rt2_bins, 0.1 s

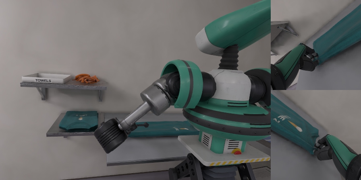R 451 -331 851, 33 0 -94, 94 0 33, 0, tips 15 48 121, 20 59 126, 3 57 125, -13 52 122, -28 53 109. L 457 291 852, 34 0 -94, -94 0 -34, 0, tips 18 -46 121, 24 -60 126, 3 -58 125, -13 -52 122, -27 -54 109. Base. Camera -484 488 1354, 95 -23 -19, -22 -97 9

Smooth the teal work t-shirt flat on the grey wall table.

0 127 128 128 129 128 128 255 128 127 129 128 128 128 128 128 128 128 128 128 128 128 128 127 128 128 129 127 128 255 128 129 129 128 128 128 128 128 128 128 128 128 128 128 128 128 128 128
